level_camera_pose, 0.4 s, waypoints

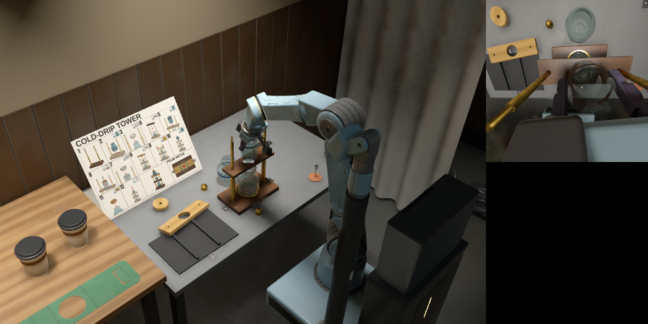R -1 1049 1371, -28 93 22, 62 0 79, 57. Base. Camera 1285, 0 63 78, 100 0 0
R500762593472593522562500579057 B500500500

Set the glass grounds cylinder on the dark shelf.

R500763593472593522562500579047
